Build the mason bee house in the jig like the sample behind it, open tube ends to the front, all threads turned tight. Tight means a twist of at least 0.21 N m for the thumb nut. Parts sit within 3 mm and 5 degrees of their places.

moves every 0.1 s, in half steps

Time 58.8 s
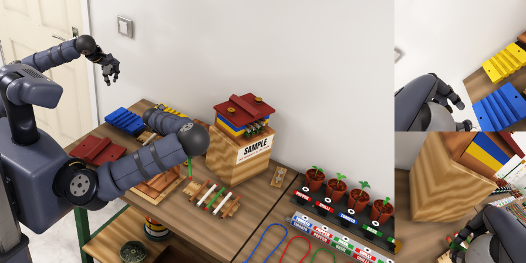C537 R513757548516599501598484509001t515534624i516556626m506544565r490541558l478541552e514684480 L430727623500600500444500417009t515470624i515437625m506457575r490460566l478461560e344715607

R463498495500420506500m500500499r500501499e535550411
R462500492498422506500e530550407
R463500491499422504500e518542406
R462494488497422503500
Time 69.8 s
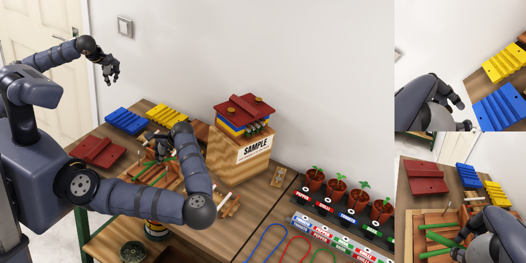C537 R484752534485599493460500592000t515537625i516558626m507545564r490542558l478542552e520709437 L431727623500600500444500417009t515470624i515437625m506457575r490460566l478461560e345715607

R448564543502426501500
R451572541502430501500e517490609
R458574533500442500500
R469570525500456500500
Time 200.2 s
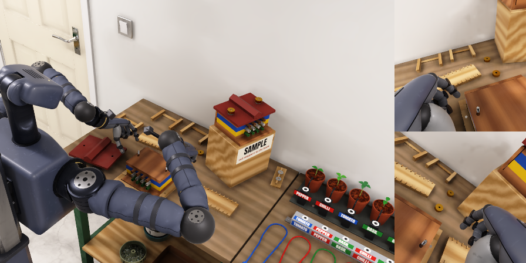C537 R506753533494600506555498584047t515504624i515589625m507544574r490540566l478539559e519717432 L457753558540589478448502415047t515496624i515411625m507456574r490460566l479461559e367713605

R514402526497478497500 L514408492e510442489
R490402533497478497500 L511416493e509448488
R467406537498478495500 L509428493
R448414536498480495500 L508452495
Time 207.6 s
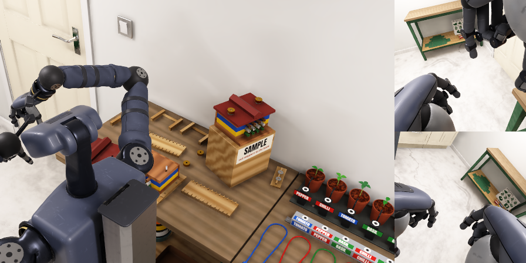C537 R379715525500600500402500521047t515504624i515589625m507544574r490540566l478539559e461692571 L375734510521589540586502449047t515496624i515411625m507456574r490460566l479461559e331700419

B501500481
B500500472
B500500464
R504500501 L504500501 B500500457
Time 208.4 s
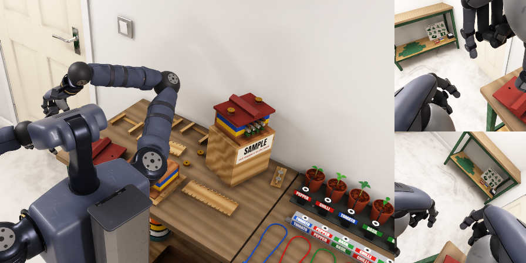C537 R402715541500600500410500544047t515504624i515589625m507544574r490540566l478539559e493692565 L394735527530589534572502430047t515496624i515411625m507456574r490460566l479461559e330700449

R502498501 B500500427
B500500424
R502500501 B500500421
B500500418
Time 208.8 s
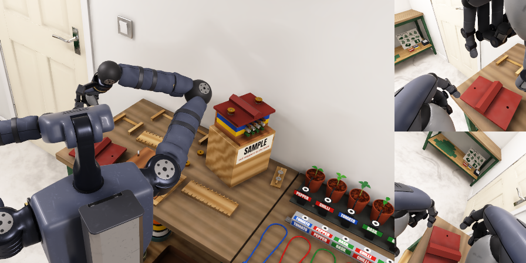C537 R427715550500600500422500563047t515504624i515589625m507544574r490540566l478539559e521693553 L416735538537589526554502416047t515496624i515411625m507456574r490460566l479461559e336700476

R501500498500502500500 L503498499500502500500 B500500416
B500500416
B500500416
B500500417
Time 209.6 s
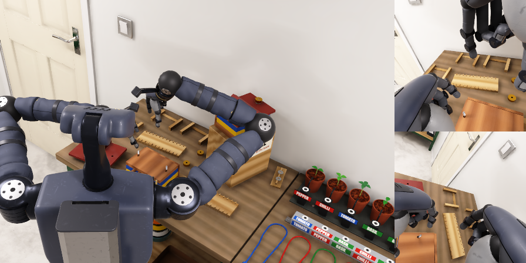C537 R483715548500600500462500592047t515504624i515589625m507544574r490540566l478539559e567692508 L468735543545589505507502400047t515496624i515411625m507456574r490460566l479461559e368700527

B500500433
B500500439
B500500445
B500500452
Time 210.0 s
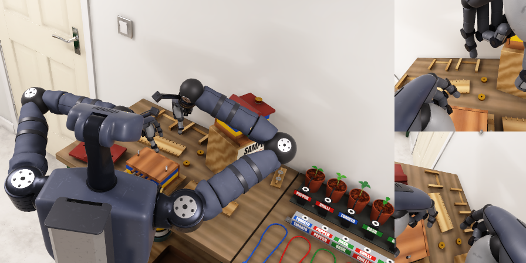C537 R503715541500600500480500598047t515504624i515589625m507544574r490540566l478539559e578692485 L487735538545589497489502401047t515496624i515411625m507456574r490460566l479461559e386700541

B500500459
B500500466
R497500501500498500500 L497500501500498500500 B500500474
B500500483
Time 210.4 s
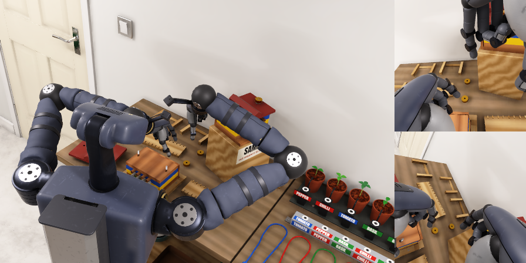C537 R514715535500600500490500599047t515504624i515589625m507544574r490540566l478539559e583693472 L498735534544589492479502402047t515496624i515411625m507456574r490460566l479461559e398700547

R497500501 L497500501 B500500491
hold
hold
hold
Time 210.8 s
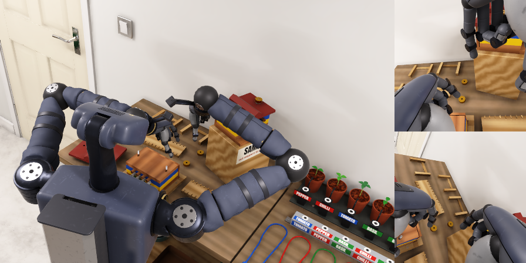C537 R515715534500600500491500600047t515504624i515589625m507544574r490540566l478539559e583693470 L499735534544589491478502403047t515496624i515411625m507456574r490460566l479461559e399700548

hold
hold
Li500499500m500500501
Lt500504500i502495501m499499512
Lt500510500i505493501m498490532
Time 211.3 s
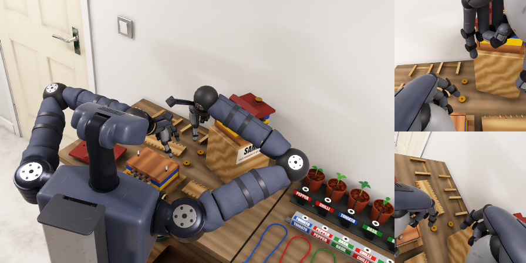C537 R515715534500600500491500600047t515504624i515589625m507544574r490540566l478539559e583693470 L499735534544589491478502403051t515498625i516407626m506457581r490460566l479461559e399700548

Lt500514499i506487499m499461546
Lt500512498i506491499m501441537
Li504493499m502455519
Li503496499m501472503
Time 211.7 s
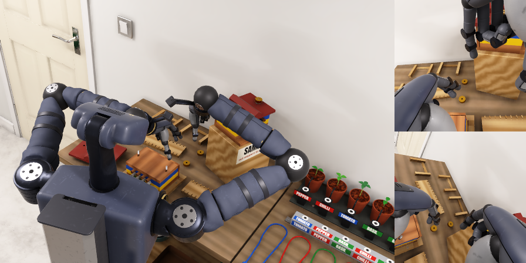C537 R515715534500600500491500600047t515504624i515589625m507544574r490540566l478539559e583693470 L499735534544589491478502403096t515511623i523396625m506402626r490460566l479461559e399700548

Lm500489500
Lt500501500
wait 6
Rt500499500i500502500
Rt500495500i500507500
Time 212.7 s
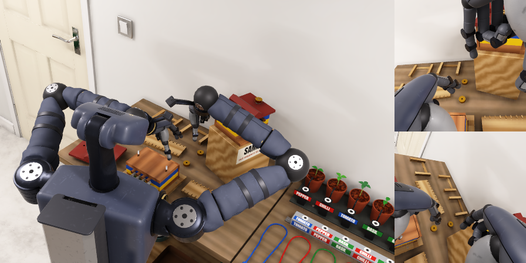C537 R515715534500600500491500600047t515504624i515589625m507544574r490540566l478539559e583693470 L499735534544589491478502403096t515512623i524394624m506394626r490460566l479461559e399700548

Rt500489500i500512499
Rt500486499i500513499
Rt500489499i500510499
Rt500494499
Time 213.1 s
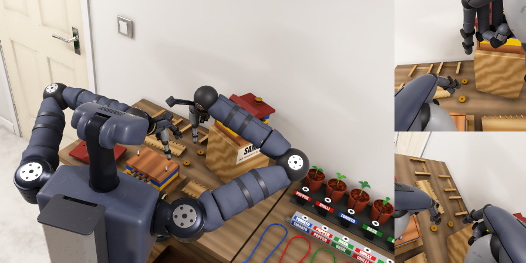C537 R515715534500600500491500600069t515490624i515605624m507544574r490540566l478539559e583693470 L499735534544589491478502403096t515512623i524394624m506394626r490460566l479461559e399700548

hold
hold
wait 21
R506484496t500502501i500497501 L487502506501508503500t500494501i500505501m500502499
R519472490t500510501i500489501 L473506516500516504500t500484502i500515502m500511500
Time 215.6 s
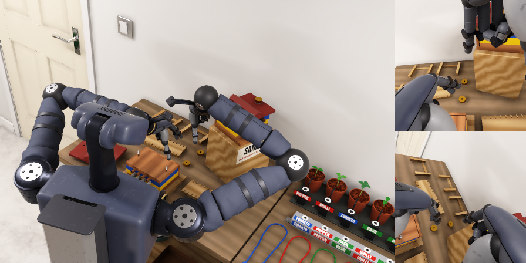C537 R516714534500600500491500600071t515488623i515604624m507544574r490540566l478539559e583692469 L498735534543590491476502403096t515511623i524395624m506394626r490460566l479461559e398701548

R542482477500498500500t500512501i500488501 L456512526502526507500t500483501i500516501m500511500
R564504464t500513501i500489497 L443518532504538508500t500486500i500512500m500512500
R582526458500498500500i500489489 L430526540505548510500t500488500i500510500m500512500
R589540460500496500500i501487483 L418532549508556514500i500512500m500512500
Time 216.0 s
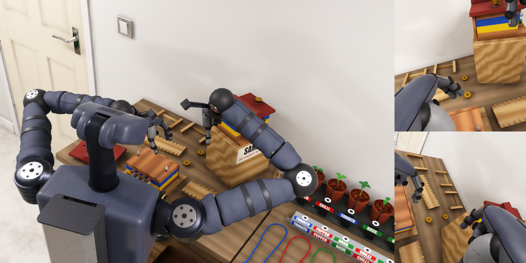C537 R528714527500600500490500599047t515503626i515587622m507544574r490540566l478539559e589699457 L486739541534592482451502413066t515492624i524413625m506409625r490460566l479461559e379708546

R588550464t500501497i501489485 L412536555510560514500t500491500i500511500m500512500
R586556468t500505493i501490492 L408538553512564513500i500505500m500510500e410534460
R584560474498496499500t500510486i501490498 L408540553513564511500i500502500m500505500
R586562476t500511484i500495500 L409540552516564510500t500499500i500502500m500501500
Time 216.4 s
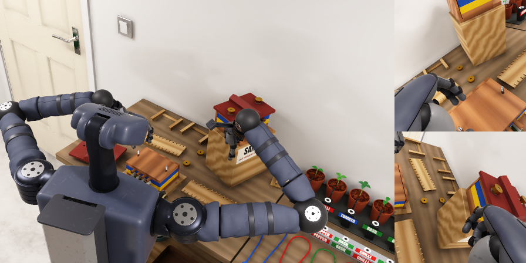C537 R547726521500600500487500599033t516510619i517572607m507544574r490540566l478539559e594712438 L466747552516596478418501443046t515484624i524423626m506422625r490460566l479461559e359717538

R587564483500496500500t501510487i501495500 L409540552516564508500t501493499i499506499m500503499r500500498l500500499
R587566489t501509494i500496500 L409540552517564506500t500499500i500502500m500502500r500500499l500500501
R584566499501496498500t501510498 L407540551518566504500i500499500r500501500
R583568507t500502499i500498499l501500500 L407540551518564504500r500500501l500500501e482520485
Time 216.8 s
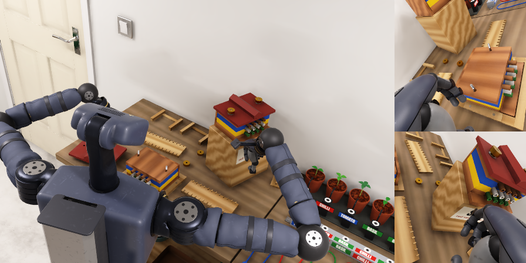C537 R566740518500600500484500599018t517522607i517566608m507544574r490540566l478539559e593719423 L446756563503599486401501486042t515481624i524426625m506424625r490460565l479461560e351724533

R582568520500496500500t500506498i501493497m500500498r500500498l501500499 L409542550516562502500e487512489
R581566530500496500500t501502500i500500501m500500501r500500501l501500500 L417542546515558499500
R577564541501496498500i500501501m500500501r500500501 L429540538513550499500
R571562552501496498500i500501501r500500501l500500501 L444534531511540498500
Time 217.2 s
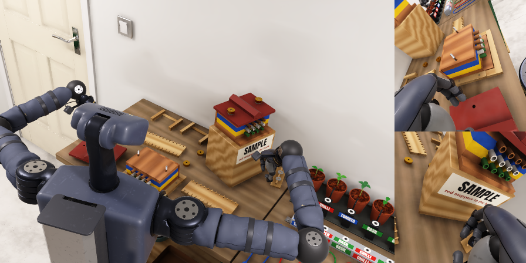C537 R583754524500600500481500598013t517526606i518565608m507544574r490540566l479539559e593720423 L428764572500600496404501528043t515482624i524424625m506424625r490460566l479461560e349727531

R565560560500496500500t500501500i500501500 L461530520509526499500
R561558565500496500500e506496564 L479524511504516500500
R557556572e505496574 L490514505
R551556576501498498500t500501500e502498582 Le498498499
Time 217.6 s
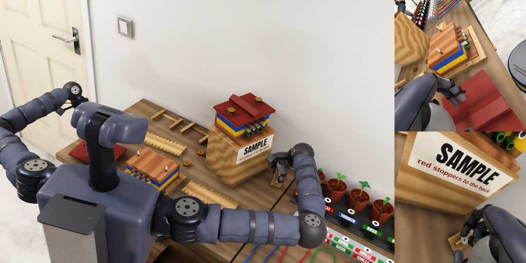C537 R596767538500600499479500598012t517527606i518565608m507544574r490540566l479539560e594719437 L422769576501600500409501541043t515482624i524424625m506424625r490460566l479461560e349728531

R541556573501496498500 L500500500
R531548565
R519542546
R510532525503500499500
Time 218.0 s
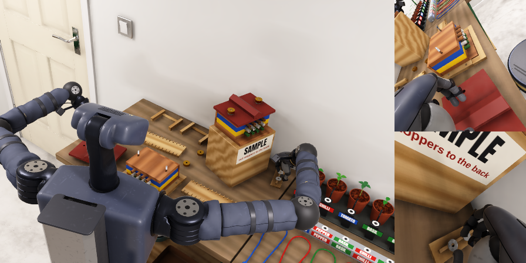C537 R604778552500600499477501597011t517528606i518566608m507544574r490540566l479539560e593721453 L422769576500600500409500540043t515482624i524424625m506424625r490460566l479461560e349728531

R503516510
R499504502
hold
hold
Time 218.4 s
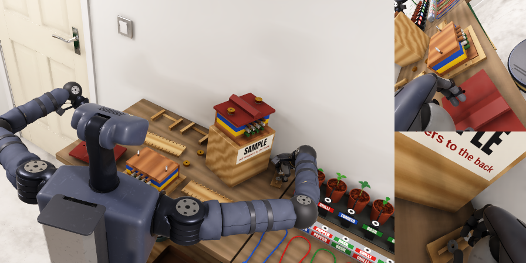C537 R604780553500600500477500597011t517528606i518566608m507544574r490540566l479539560e593722454 L422769576500600500409500540043t515482624i524424625m506424625r490460566l479461560e349728531

L499510502
L499520502502500501500
L500528500
L500530500
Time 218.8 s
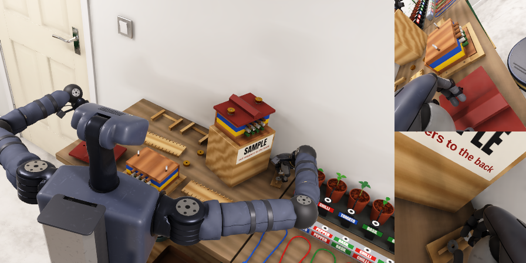C537 R604780553501600500477500597011t517528606i518566608m507544574r490540566l479539560e593722454 L422773576500600500409500540043t515482624i524424625m506424625r490460566l479461560e349730530

L500528500
L500522500
hold
hold
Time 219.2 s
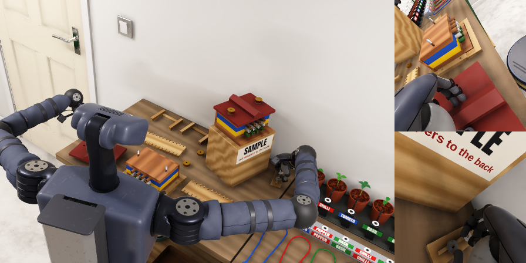C537 R604780553501600500477500597011t517528606i518566608m507544574r490540566l479539560e593722454 L422777576500600500409500540043t515482624i524424625m506424625r490460566l479461560e349731530

Lt500496500i500504500m500504500
Lt500495500i500505500m500505500
Lt500495500i500505500m500505500
Lt500496500i500505500m500505500
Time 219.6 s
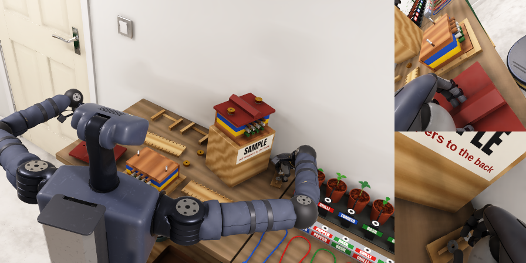C537 R604780553500600500477500597011t517528606i518566608m507544574r490540566l479539560e593722454 L422777576500600500409500540035t515478624i524428625m506428625r490460566l479461560e349731530

Lt500499500i500505500m500505500
Lt500496499i500502499m500502499
Lt501484496i499506498m500506497r500500498l500500498
Lt502473492i498510497m500510496r500500497
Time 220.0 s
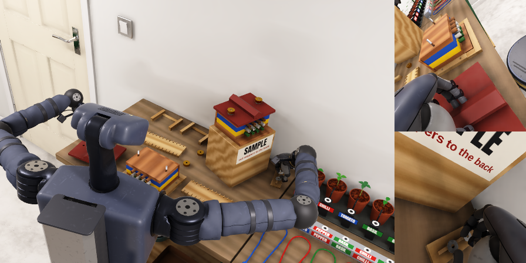C537 R604780553500600500477500597011t517528606i518566608m507544574r490540566l479539560e593722454 L422777576500600500409500540032t515478624i524430625m506430625r490460566l479461559e349731530

L500498500t503472491i498513497m500512495l501500497
L500484500t503472492i498514497m500513496r500500497
L503466499r500500497l501499497
L505444498500502500500i499514496m499514495
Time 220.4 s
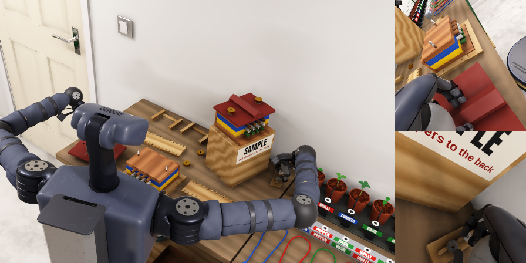C537 R604780553501600500477500597011t517528606i518566608m507544574r490540566l479539560e593722454 L422774576500600500409500540030t515476624i523430625m507430625r490460562l479461556e349730530

L510428495r500500497l500500498
L521416489l500500498
L535414481500504500500t503473491r500500497l500500498
L553424473500506500500e526468522
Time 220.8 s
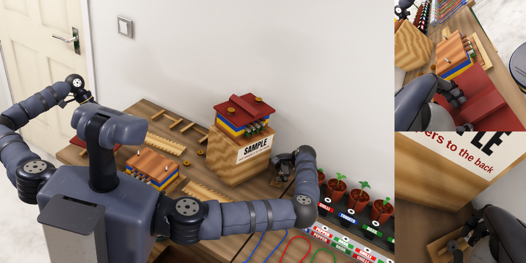C537 R604780553501600500477500597011t517528606i518566608m507544574r490540566l479539560e593722454 L426758574500600500409500542030t515476624i524431625m506431625r491460559l479460553e352726533

L567440467500506500500r499499498l500499498
L578458461500506500500
L584474456500508500500
L587486455500508500500r500499499l500499499
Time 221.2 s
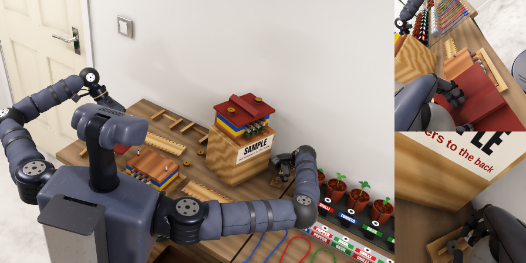C537 R604780553501600500477500597011t517528606i518566608m507544574r490540566l479539560e593722454 L442748566500600501412499547030t515476624i524431625m506431625r490459557l478459552e360722539

L588494453498508499500
L588496453498508499500e554494528
L587498455500508500500r500498499e561490527
L587500455501508498500e561494525
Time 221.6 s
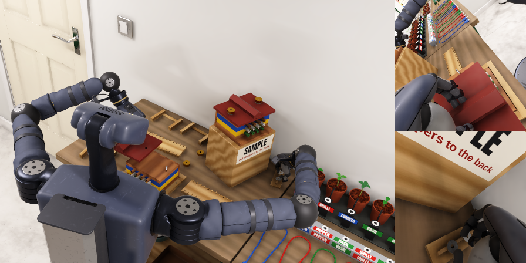C537 R604780553501600500477500597011t517528606i518566608m507544574r490540566l479539560e593722454 L461747556499600500415499552030t515476624i524431625m506431625r490458556l478458551e372720545

L584506456501508498500e561500520
L571514462500506500500e556502516
L556520469500504500500e545506512
L535524481e530508507
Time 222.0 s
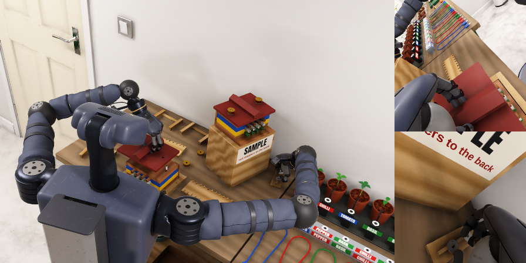C537 R604781553500600500477500597011t517528606i518566608m507544574r490540566l479539560e593722454 L477750548499600500417499556030t515476624i524431625m506431625r490457556l478458551e384721549

L516522491501502498500e512512502
L503514497e500508500
hold
hold
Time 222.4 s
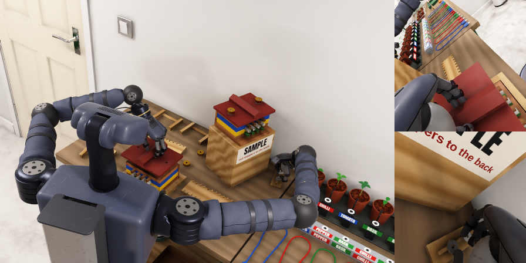C537 R604780553500600500477500597011t517528606i518566608m507544574r490540566l479539560e593722454 L479754547500600500418500557030t515476624i524431625m506431625r490457556l478458551e386722549

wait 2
L501498498
L503498499
L503502499
L500508500
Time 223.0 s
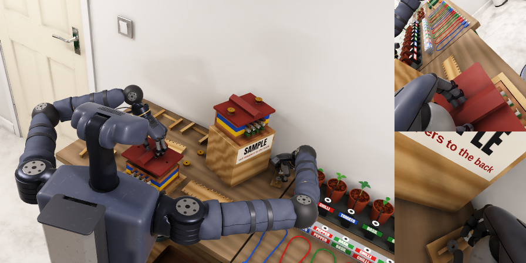C537 R604780553500600500477500597011t517528606i518566608m507544574r490540566l479539560e593722454 L480754547500600500418500557030t515476624i524431625m506431625r490457556l478458551e386722549

L498510499
L498510499
L500510500
L500508500
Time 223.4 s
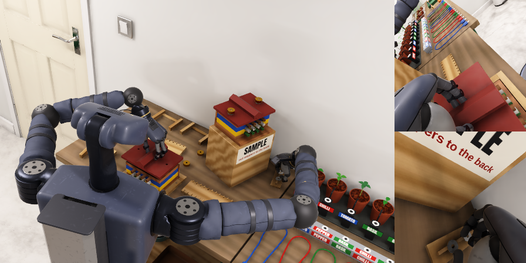C537 R604780553500600500477500597011t517528606i518566608m507544574r490540566l479539560e593722454 L479756547500600501418500557030t515476624i524431625m506431625r490457556l478458551e386723549

L500504500
hold
hold
hold
L501508498
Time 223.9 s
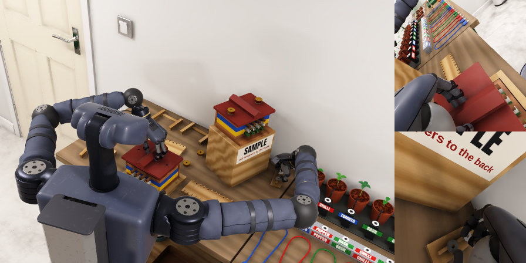C537 R604780553500600500477500597011t517528606i518566608m507544574r490540566l479539560e593722454 L479757547500600500418500557030t515476624i524431625m506431625r490457556l478458551e386724549

L501518498
L498524499
L497520501t502479494i499510497m500510496
L498516499t501493498i499503499m500503499
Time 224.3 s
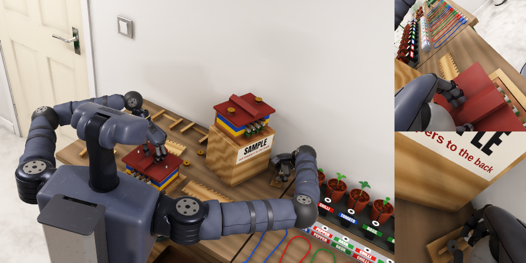C537 R604780553501600500477500597011t517528606i518566608m507544574r490540566l479539560e593722454 L479761547500600501418500557030t515476624i524431625m506431625r490457556l478458551e385726549

L502508501t500501500i500499500m500499500
Lt500502500i500498500m500498500
Lt500503500i500497500m500497500
Lt500503500i500496500m500496500
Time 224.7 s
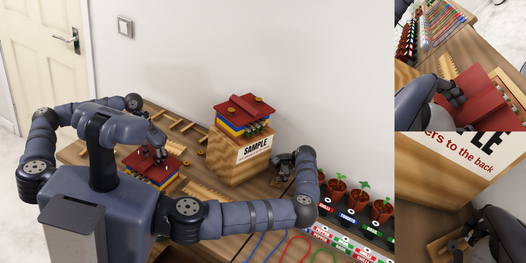C537 R604780553500600500477500597011t517528606i518566608m507544574r490540566l479539560e593722454 L480762547500600500418500557036t515479624i524428625m506428625r490457556l478458551e385727549

Lt500506500i500495500m500495500r500502504l500502504
Lt500505500i500496500m500496500l500501503
Lt500503500r500502507l501502506
Lr500500504
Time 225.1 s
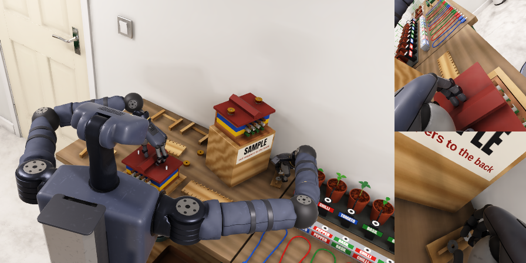C537 R604780553500600500477500597011t517528606i518566608m507544574r490540566l479539560e593722454 L480762547500600500418500557046t515484624i524423625m506423625r490459560l478460555e385726549

L498496499r500500502l500500503
L497482501r500500502l500500502
L499462504t500499500l500500502
L497438509498496499500r500500502e501464503
